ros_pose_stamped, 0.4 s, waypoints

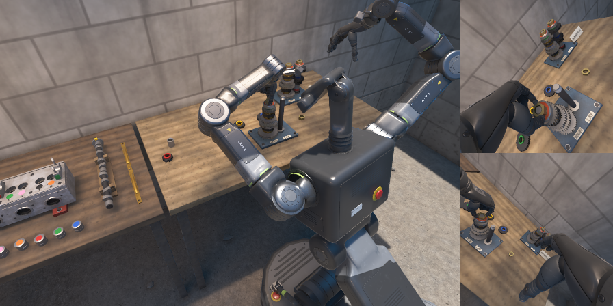R 370 -345 381, 0 0 -100, 100 0 0, 96, tips 15 -12 123, 21 106 124, 4 106 125, -13 107 122, -28 104 102. L 509 -103 204, 0 0 -100, -85 52 0, 12, tips 16 -29 123, 15 -67 125, 7 -44 63, -10 -42 57, -22 -42 51. Base. Camera -253 606 842, 62 -40 -67, -58 -81 -5
right_pose: {position: {x: 0.3697, y: -0.3449, z: 0.3808}, orientation: {x: -0.708, y: -0.706, z: 0.000, w: 0.002}}
right_gripper: {position: 0.0960}
right_thumb: {thumb_x: 0.0150, thumb_y: -0.0120, thumb_z: 0.1231}
right_index: {index_x: 0.0211, index_y: 0.1056, index_z: 0.1242}
right_middle: {middle_x: 0.0040, middle_y: 0.1063, middle_z: 0.1253}
right_ring: {ring_x: -0.0125, ring_y: 0.1067, ring_z: 0.1216}
right_little: {little_x: -0.0281, little_y: 0.1043, little_z: 0.1022}
left_pose: {position: {x: 0.5094, y: -0.1034, z: 0.2040}, orientation: {x: -0.490, y: 0.872, z: 0.002, w: 0.001}}
left_gripper: {position: 0.0123}
left_thumb: {thumb_x: 0.0163, thumb_y: -0.0285, thumb_z: 0.1233}
left_index: {index_x: 0.0150, index_y: -0.0672, index_z: 0.1247}
left_middle: {middle_x: 0.0066, middle_y: -0.0444, middle_z: 0.0629}
left_ring: {ring_x: -0.0102, ring_y: -0.0418, ring_z: 0.0565}
left_little: {little_x: -0.0217, little_y: -0.0417, little_z: 0.0515}
base: {forward: 0.0000, left: 0.0000, turn_left: 0.000}

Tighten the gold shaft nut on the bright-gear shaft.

right_pose: {position: {x: 0.3693, y: -0.3447, z: 0.3810}, orientation: {x: -0.708, y: -0.707, z: 0.000, w: 0.001}}
right_thumb: {thumb_x: 0.0149, thumb_y: -0.0120, thumb_z: 0.1231}
left_pose: {position: {x: 0.5089, y: -0.1039, z: 0.2040}, orientation: {x: -0.406, y: 0.914, z: 0.002, w: 0.001}}
left_gripper: {position: 0.0000}
left_thumb: {thumb_x: 0.0173, thumb_y: -0.0545, thumb_z: 0.1143}
left_index: {index_x: 0.0195, index_y: -0.0388, index_z: 0.1136}
left_middle: {middle_x: 0.0066, middle_y: -0.0446, middle_z: 0.0625}
left_ring: {ring_x: -0.0106, ring_y: -0.0421, ring_z: 0.0562}
left_little: {little_x: -0.0211, little_y: -0.0409, little_z: 0.0520}
base: {forward: -0.0001, left: -0.0001, turn_left: 0.000}
